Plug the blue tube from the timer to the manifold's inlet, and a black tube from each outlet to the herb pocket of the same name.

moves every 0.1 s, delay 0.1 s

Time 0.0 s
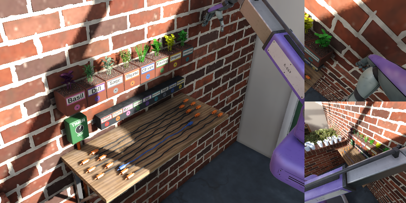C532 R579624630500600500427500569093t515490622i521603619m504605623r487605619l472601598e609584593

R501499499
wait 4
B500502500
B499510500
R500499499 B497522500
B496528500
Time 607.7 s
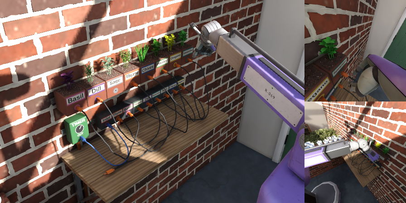C532 R553644586458587526560505580006t515530622i516566622m506536587r491532578l482532570e570606527

R467491437501489483500
R463500438500488483500
R461505440500488483500
R459510440500488483500
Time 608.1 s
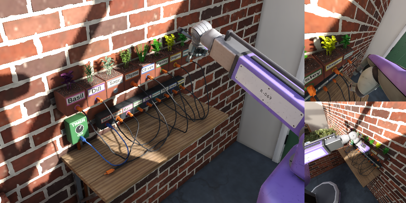C532 R542640563473594522548493587006t515530622i516566622m506536587r491532578l482532570e559602506

R458512441500488483500
R457514442500488483500
R457516443500488483500
R457518444500489483500
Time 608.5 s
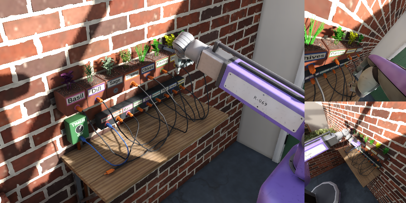C532 R526644541492598520531483593006t515530622i516566622m506536587r491532578l482532570e543606487

R457518445499489484500
R457519445499489484500
R457520445500488484500
R457521445500488483500
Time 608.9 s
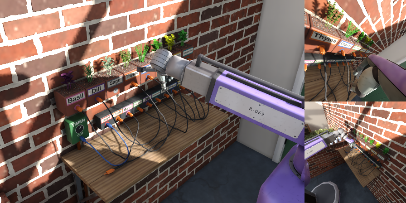C532 R510651519511597521513478597006t515530622i516566622m506536587r491532578l482532570e526612469

R456522445499489483500
R457523447499489484500
R456524447499489484500
R457525448499488484500
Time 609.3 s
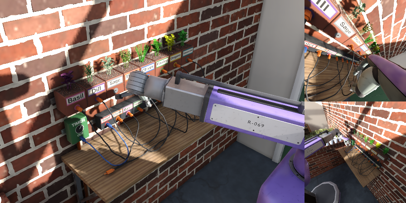C532 R496659501527593524496477597006t515530622i516566622m506536587r491532578l482532570e508621451

R456526449499489483500
R456527451499489483500
R455529453499489483500
R454533455499488483500
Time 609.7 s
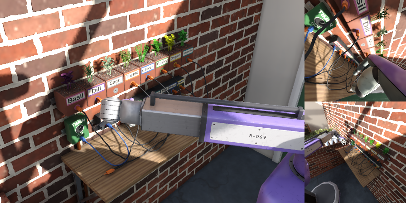C532 R477670479546584530474481595006t515530622i516566622m506536587r491532578l482532570e490631434

R455535459499489483500
R455541463499489483500
R456545469498489482500
R459551478498490483500
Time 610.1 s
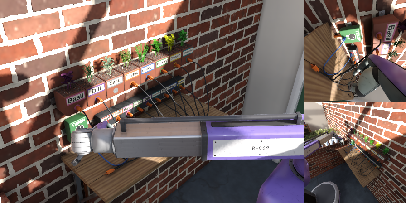C532 R459683463559571537456490589006t515530622i516566622m506536587r491532578l482532570e470645419

R466552488498491485500
R480547497498494490500
R493537503499496494500
R503526505499498498500
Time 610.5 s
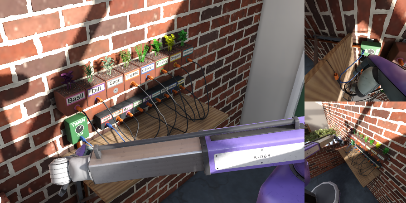C532 R446702457568559543445502584006t515530622i516566622m506536587r491532578l482532570e454664413

R506518506499499499500
R506510504
hold
hold
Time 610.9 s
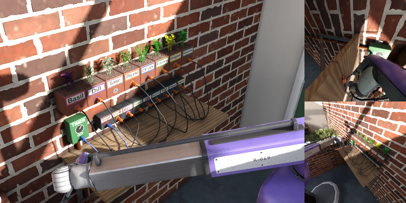C532 R447711459569557544444504583006t515530622i516566622m506536587r491532578l482532570e454672415

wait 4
R501498501
hold
hold
hold
R507506505
R513513511501500501500
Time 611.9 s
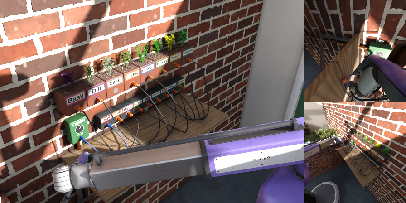C532 R447711459569557544444504583006t515530622i516566622m506536587r491532578l482532570e454671415

R518517514
R519516513
R517513511
R513508509
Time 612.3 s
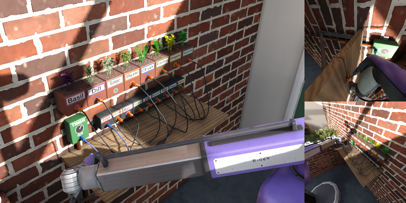C532 R453716464569557544444503583006t515530622i516566622m506536587r491532578l482532570e460677419

R509505506
R505503503
R503502501
Rt500502500i499504501
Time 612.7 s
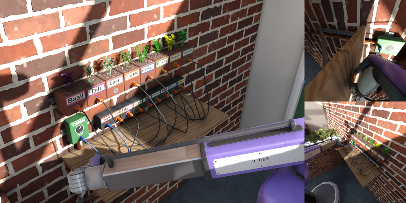C532 R456719466569557544444503583006t515530622i516566622m506536587r491532578l482532570e463679421

Rt500505500i500501500
Ri500499500
Rt500505500i500496500
Rt500504500i500499500
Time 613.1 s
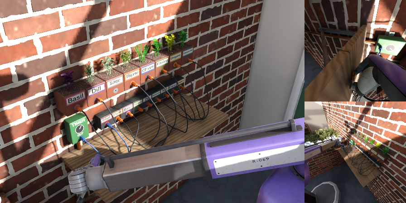C532 R456720466569557544444503583003t515533622i515567623m506536587r491532578l482532570e463680421

Rt500504500i500499500
Rt500504500i501497500
Rt500499500i501495500
Rt500504498m500500499r500500499
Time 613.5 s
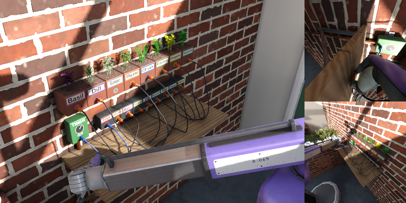C532 R456720466569557544444503583000t515537622i515566623m506536587r491532578l482532570e463679421

Rt501509496i501491498m500499496r500499496l501500497
R501499500499500501500t502516493i501489497m500498496l502499496
R502497501496500506500t502514494i501488497m500498496r500499496
R502495501491500513500t502513495m500498496r500499496l502499496
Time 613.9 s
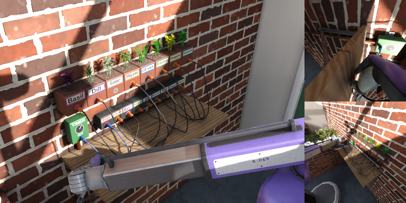C532 R456720466569558544444503583000t515537622i516564622m506535584r491531576l482532568e463679421

R504494502486500521500m501498496r500499496l501499496
R505494503482499526500m501499496r500499496
R506494504480499529500m501499496r500499496l501499496
R506494504479500529500m500499496r500499496l501500496
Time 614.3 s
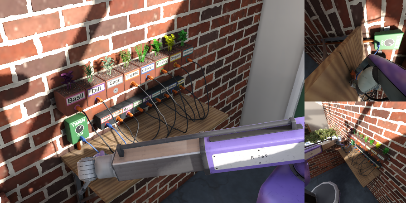C532 R456719467552578533443503582000t516538621i516564622m507533580r492530572l483530563e473670426

R506496504479500529500m500499496r500499496
R506497504478500529500t501511496m500499496r500499496
R507498504478500530500m500499496r500499496l500501498
R507499504478500530500m500499496r500500496
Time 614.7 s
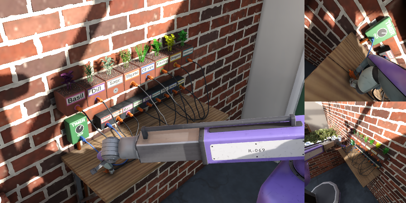C532 R457719467523597512441504581000t516539621i516563622m507533576r492529569l484530559e491662438

R507501504478500530500
R506502504478499529500m500500497r500500497
R506503504479499527500
R505502504481500525500
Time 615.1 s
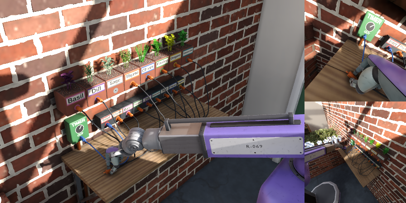C532 R458719467480596480440504580000t516539621i516563622m507532572r492528566l483531557e511664449

R504503503484500521500
R504503503487500518500
R503502502490500513500
R503501502492500510500
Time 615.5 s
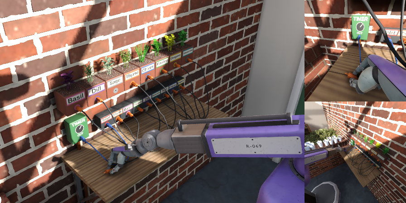C532 R458719467454579460438503578000t516539621i516563622m507532570r492528565l483531557e522672457

R501498501
R501495501t499506498i501492499r500501498
R501491500t499502499i501496499m500500501
R501489500m500501502r500501499l500500503
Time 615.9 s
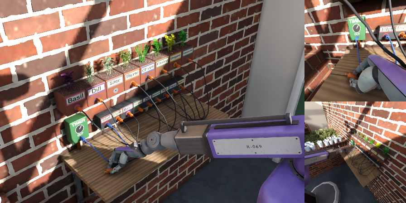C532 R458719468447572455438503578000t516539621i516563622m507532570r492528565l483531557e525675460

R501492500t500503499m500501503r499501501
Rt500507498i500495499m500501503l500500504
R501498500
hold
